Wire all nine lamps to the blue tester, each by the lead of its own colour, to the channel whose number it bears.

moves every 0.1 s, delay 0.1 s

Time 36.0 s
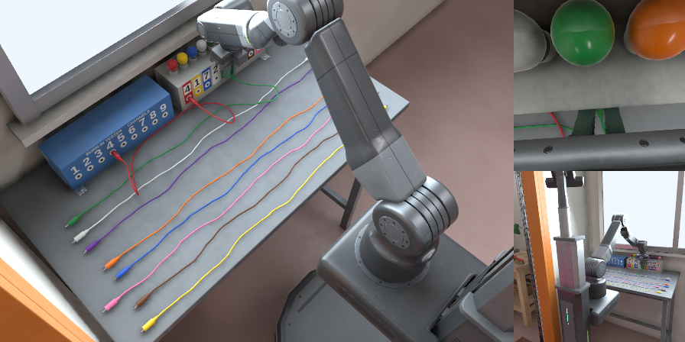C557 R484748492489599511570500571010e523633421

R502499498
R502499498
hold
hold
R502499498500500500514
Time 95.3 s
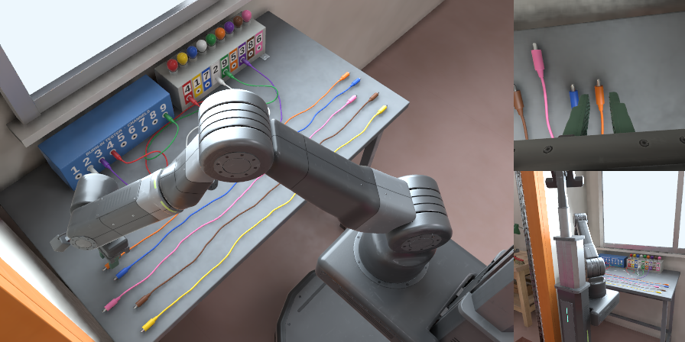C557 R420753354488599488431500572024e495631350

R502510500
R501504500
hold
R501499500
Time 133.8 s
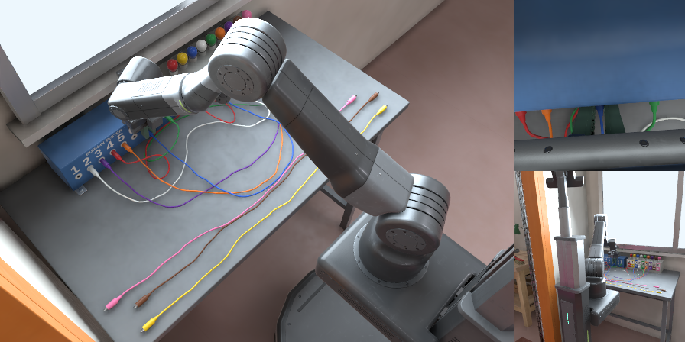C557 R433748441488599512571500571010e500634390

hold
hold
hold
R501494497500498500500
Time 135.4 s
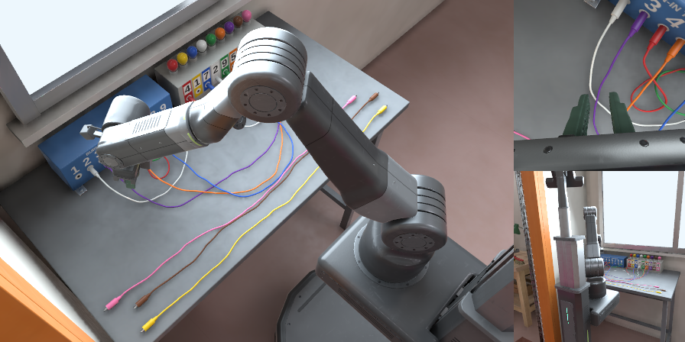C557 R430736395483599502510499600024e507620368

R496501445499481500500
R496501445500481500500
R496501446500481500500
R496502446499481500500
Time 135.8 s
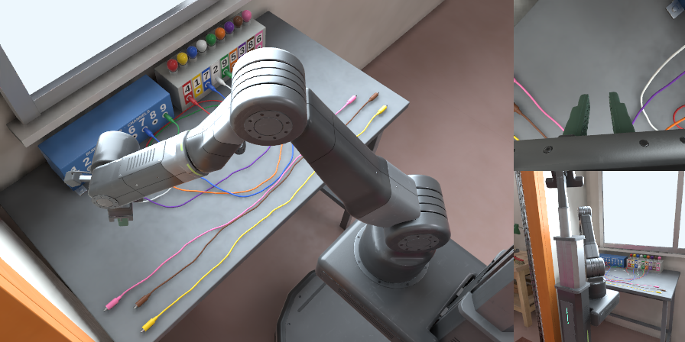C557 R428737371483599498482499598024e507619357

R496503448499481500500
R497505451500481500500
R497506453500481500500
R497507458499482500500
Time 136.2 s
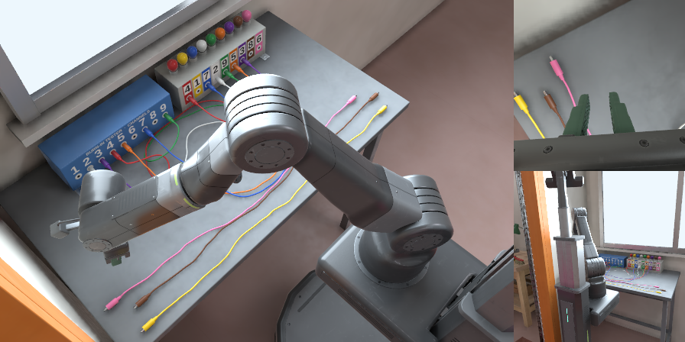C557 R426740347486599493452500588024e505622345

R497508463499482500500
R498509470499483501500
R499507476499487501500
R500505485500492500500
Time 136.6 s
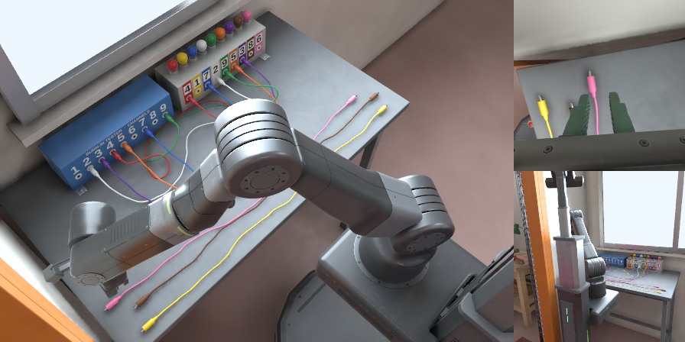C557 R424743334487599489434500575024e503624340

R501502494500496500500
hold
hold
hold
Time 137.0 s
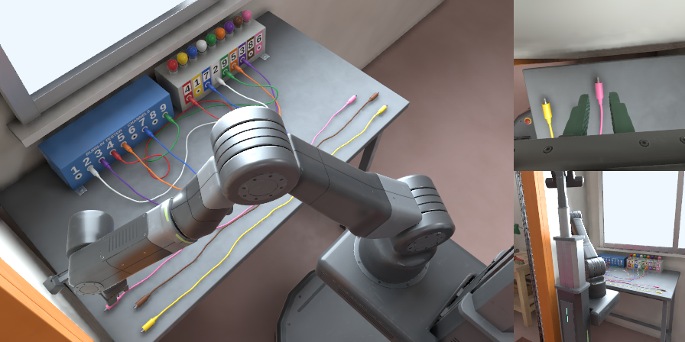C557 R424744331488599488430500571024e502626338

R501510500
R501520500
R501525500
R501522500
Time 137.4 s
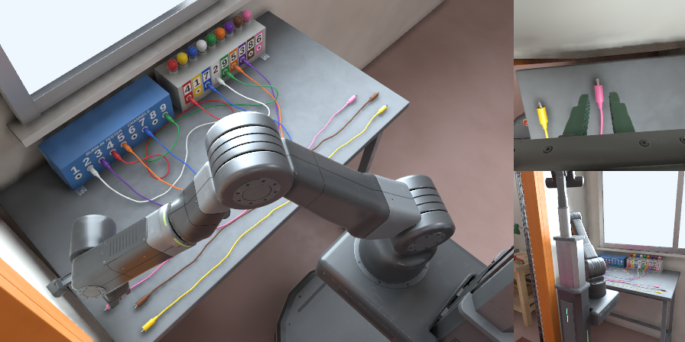C557 R424750331488599488430500571024e500628338

R502516500
R501509500
R501504501
hold
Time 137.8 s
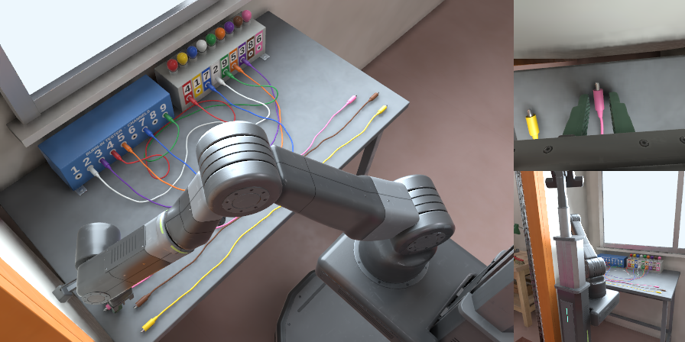C557 R424756331488599488430500571024e496632337

hold
hold
R501499500500500500475
hold
hold
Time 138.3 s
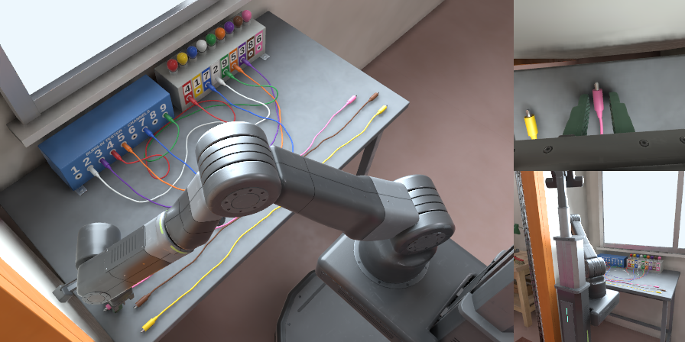C557 R424757331488599488430500571021e496632337

hold
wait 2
R500494502500503500500
R499484505500507500500
R497474510500512500500
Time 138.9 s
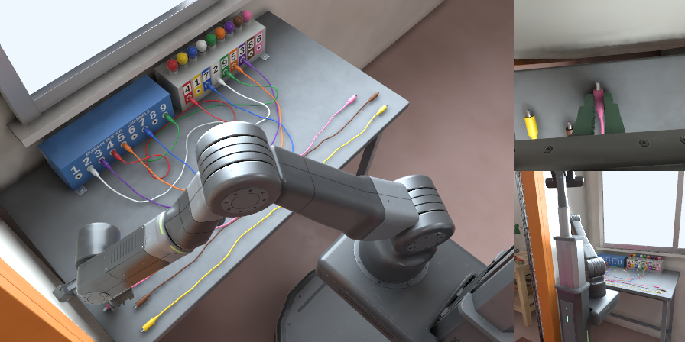C557 R424755332488599488432500573010e497631338

R496469515500516501500
R494469523500518500500
R493470530500519500500
R493475538500519500500
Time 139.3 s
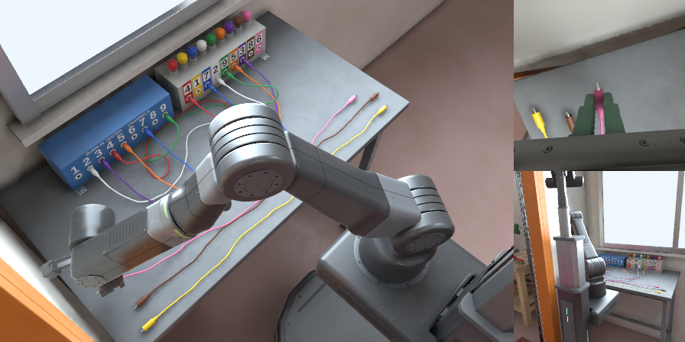C557 R422744338485598491448500586010e501626341

R495482543501519500500
R498489548501519500500
R500493552500519500500
R503495554500519500500
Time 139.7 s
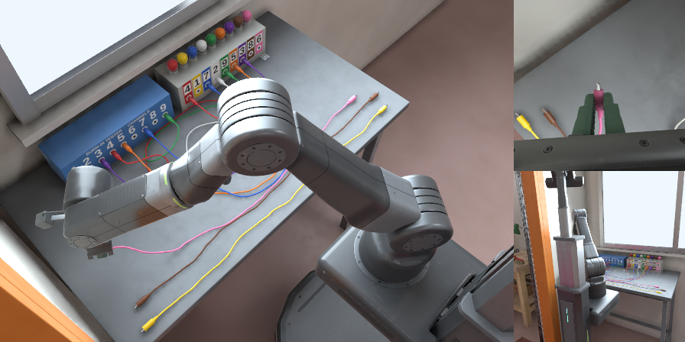C557 R420736356484599496474500597010e503623349

R504498555500519500500
R506499555501518501500
R508499555501518500500
R509499555501519500500
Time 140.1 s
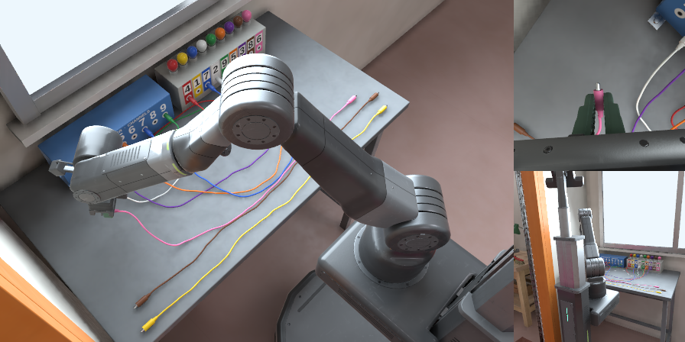C557 R421736380483599500502500600010e503623360

R509499555500519500500
R509500554500519500500
R510501552501519500500
R510504550501519500500
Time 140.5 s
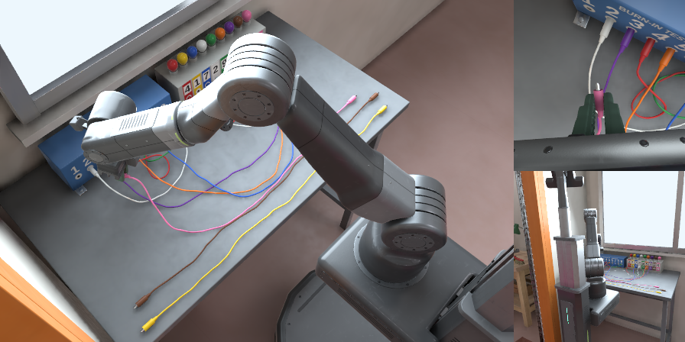C557 R425736403484599505530500595010e503624370

R510508547500519500500
R509514542500519500500
R507519535501518501500
R506522526501516501500
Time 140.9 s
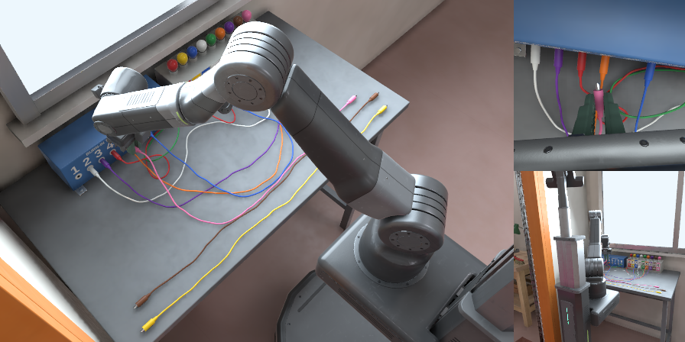C557 R428739423486599509556500583010e502628380

R504519517500513500500
R503513510500508500500
hold
hold
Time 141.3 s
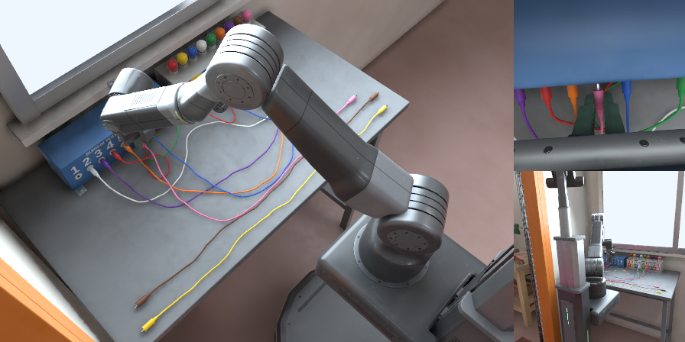C557 R430748432488599512570500571010e498633385

hold
hold
R499499502500501500500
R497499504
